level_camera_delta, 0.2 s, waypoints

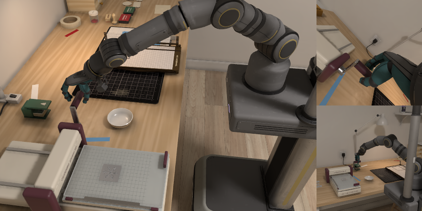R -253 595 672, -14 99 2, -98 -14 12, 35, tips 13 16 104, 17 63 105, 4 64 105. Camera 770, 0 68 73, 100 0 0

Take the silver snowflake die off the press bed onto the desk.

R509480489500500498507t500495500i500504500m500504500
